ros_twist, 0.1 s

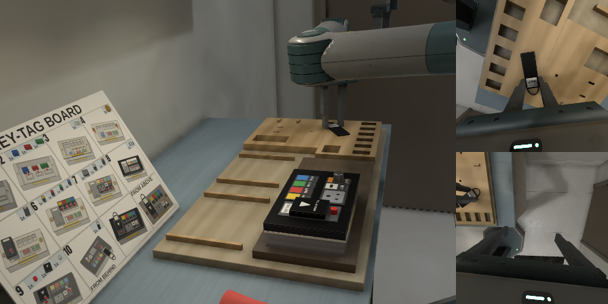R 476 -331 216, 0 0 -100, 0 -100 0, 128. L 552 -60 51, 0 0 -100, 79 62 0, 35. Base. Camera 210 1177 469, 46 -81 -36, -88 -46 -7

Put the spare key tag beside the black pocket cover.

right_twist: {linear: {x: 0.000, y: 0.000, z: 0.000}, angular: {x: 0.00, y: 0.00, z: 0.00}}
right_gripper: {position: 0.128}
left_twist: {linear: {x: 0.007, y: 0.002, z: 0.089}, angular: {x: 0.00, y: 0.00, z: 0.00}}
left_gripper: {position: 0.021}
cmd_vel: {linear: {x: 0.000, y: 0.000}, angular: {z: 0.00}}
